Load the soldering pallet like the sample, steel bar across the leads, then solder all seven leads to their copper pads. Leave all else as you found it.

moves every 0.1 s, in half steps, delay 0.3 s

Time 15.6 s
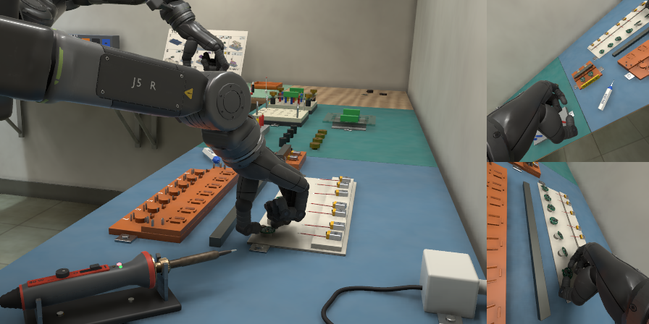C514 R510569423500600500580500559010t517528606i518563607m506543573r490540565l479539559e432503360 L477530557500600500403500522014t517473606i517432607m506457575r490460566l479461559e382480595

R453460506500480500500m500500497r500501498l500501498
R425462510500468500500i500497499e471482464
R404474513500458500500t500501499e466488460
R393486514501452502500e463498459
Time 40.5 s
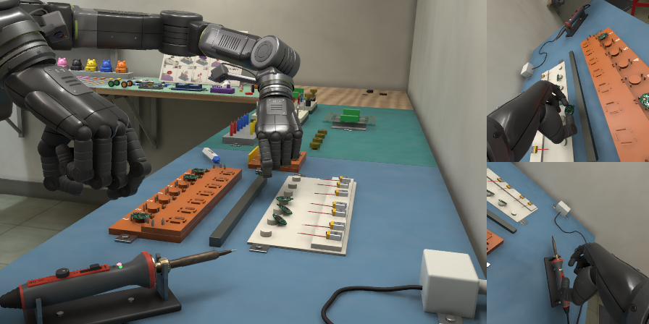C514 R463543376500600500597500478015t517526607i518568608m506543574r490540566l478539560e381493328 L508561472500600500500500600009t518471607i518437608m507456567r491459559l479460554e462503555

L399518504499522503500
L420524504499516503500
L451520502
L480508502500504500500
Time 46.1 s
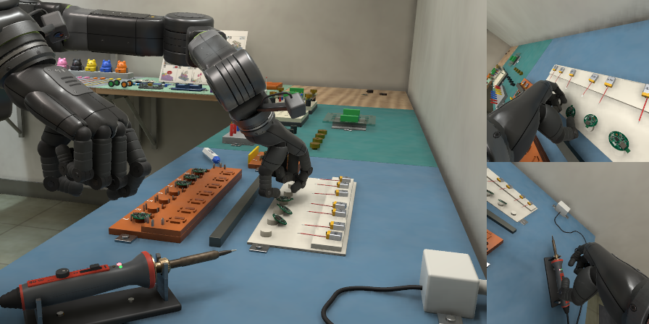C514 R464543376500600500597500478015t517526607i518568608m506543574r490540566l478539560e381493328 L518566459500600500429500429018t517476607i517430608m507456574r490460566l478461560e472505515

hold
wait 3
L499502503500502500500
L499506503500504500500
L497508502500504500500
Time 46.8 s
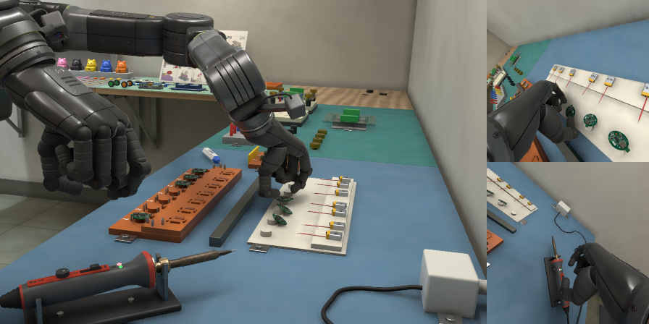C514 R464543376500600500597500478015t517526607i518568608m506543574r490540566l478539560e381493328 L518567459500600500429500429018t517476607i517430608m507456574r490460566l478461560e472506514

L497506502
hold
L499500503
Lt500497500i500503500
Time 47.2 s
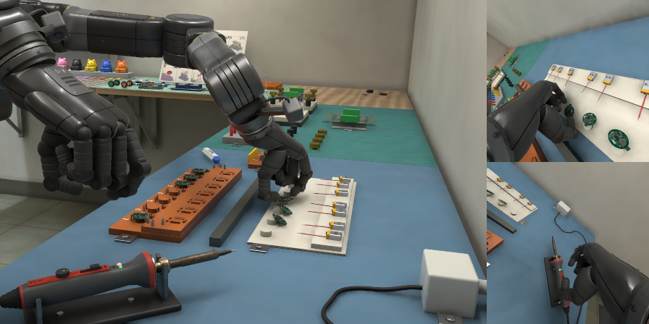C514 R464543376500600500597500478015t517526607i518568608m506543574r490540566l478539560e381493328 L518568459500600500428500431018t517476607i517430608m507456574r490460566l478461560e472506515

Lt500495500i500505500
Li500505500
Li500505500
Lt500498500i500505500
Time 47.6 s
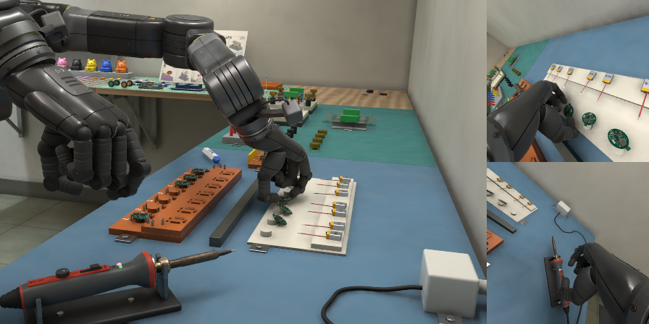C514 R464543376500600500597500478015t517526607i518568608m506543574r490540566l478539560e381493328 L518569459500600500428500431016t517475607i517431608m507456574r490460566l478461560e472506515

Li500505500
Lt500501499i500501499
Lt500498498i500503498m500500498r500500498l501499498
Lm500500497r500500497
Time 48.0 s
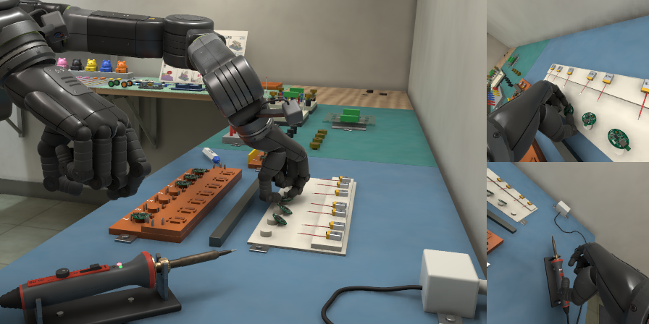C514 R464543376500600500597500478015t517526607i518568608m506543574r490540566l478539560e381493328 L518569459500600500428500431010t517472607i518437608m507456574r490460566l478461560e472506515

L499492503t501496499i501504499m500500497r500500497l501500497
L499488503t500497499m500500497r500500497l500500497
L500490500500498500500m500500497r500500497
L500496500500496500500m500500497r500500497l500500498
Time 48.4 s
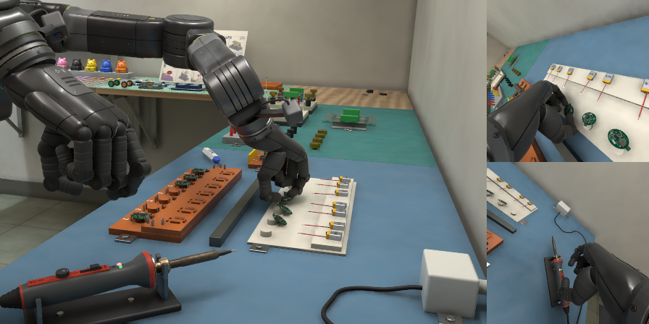C514 R464543376500600500597500478015t517526607i518568608m506543574r490540566l478539560e381493328 L518569459500600500428500431010t517471606i518437608m507456572r490460564l479460558e472506515

Lm500500497r500499498l500499498
hold
L498498501
Lm500499498r500499499l500500499
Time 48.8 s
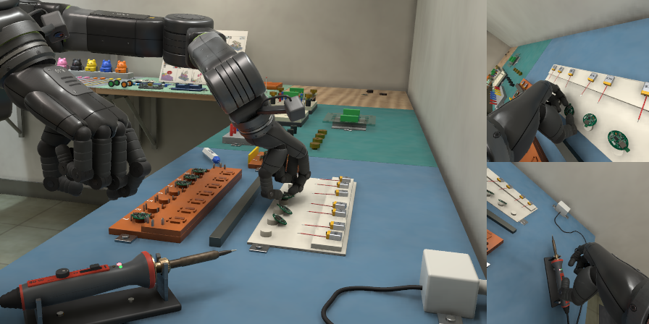C514 R464543376500600500597500478015t517526607i518568608m506543574r490540566l478539560e381493328 L518567459500600500429500430009t518471607i518437608m507456568r490460560l479460555e472506514

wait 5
L497500504
L498504505
L498504505
L498504505
hold
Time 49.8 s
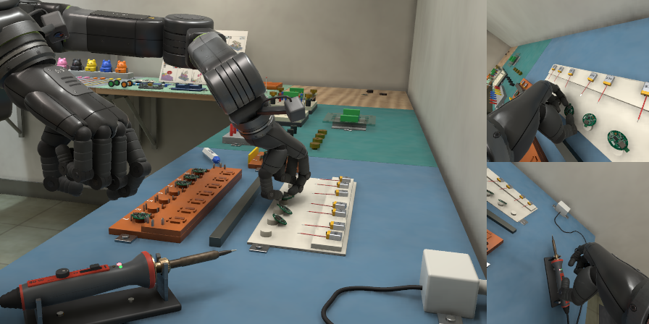C514 R464543376500600500597500478015t517526607i518568608m506543574r490540566l478539560e381493328 L518568459500600500429500430010t518471607i518437608m507455565r490458559l478460553e472506514

hold
hold
hold
Lt500498499i500504498
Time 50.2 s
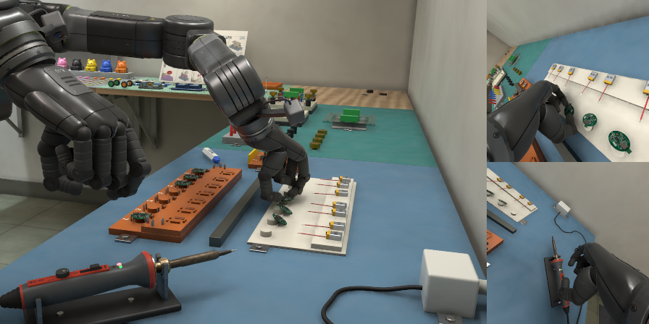C514 R463543376500600500597500478015t517526607i518568608m506543574r490540566l478539560e381493328 L518569460500600500429500430010t518471607i518437608m507455565r490458559l478460553e472507515

Lt500499500i500501500
Lt500501500i500499500
Lt500502500i500498500
Lt500503500i500497500
Lt500503500i500497500
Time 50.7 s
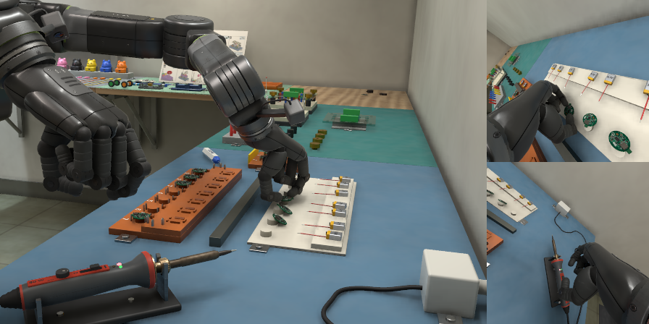C514 R464543376500600500597500478015t517526607i518568608m506543574r490540566l478539560e381493328 L518569460500600500429500430010t518471607i518437608m507455565r490458559l478460553e472507515

Lt500501500i500497500m500501503r500500502l500500502
Lm500501505r500502503l501502503
L498496501i499499499m500501507r500503504l501502503
L498490501m500500506r500502503l501501503
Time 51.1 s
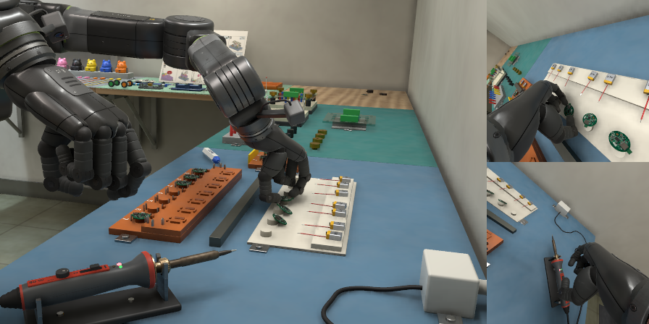C514 R464543376500600500597500478015t517526607i518568608m506543574r490540566l478539560e381493328 L518569460500600500429500430015t518474607i518434608m507455565r490458559l478460553e472507515

L498482501t499502499i499498499r500500502
L499466503500498500500i500498500r500500502l500500502
L499460503r500500502
L498486501500496500500t500501500r500500502l500500501
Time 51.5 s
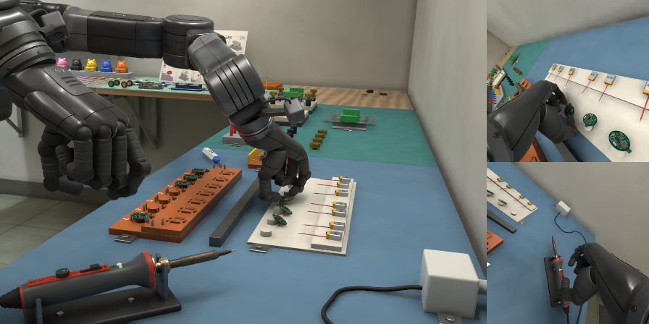C514 R464543376500600500597500478015t517526607i518568608m506543574r490540566l478539560e381493328 L518568459500600500429500430015t518474607i517432608m507456573r490461563l479461557e472507515

L498520501500496500500r500499501l500499501
L498526501500496500500m500500501r500499501
L500510500
hold
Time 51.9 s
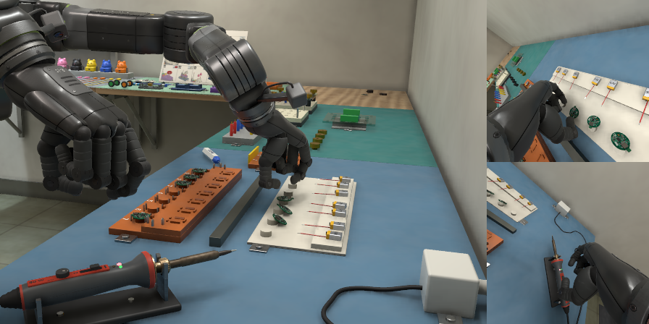C514 R463543376500600500597500478015t517526607i518568608m506543574r490540566l478539560e381493328 L518564459500600500430500428018t517476606i517430608m507456574r490461565l479461559e472504515

hold
hold
hold
hold
hold
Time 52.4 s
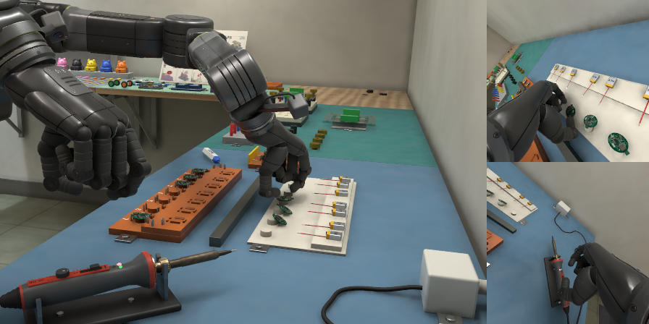C514 R464543376500600500597500478015t517526607i518568608m506543574r490540566l478539560e381493328 L518567459500600500431500427018t517476606i517430608m507456574r490460566l478461559e472506514

hold
L499504503
L500510504
L498512505
L499508503
L499502503
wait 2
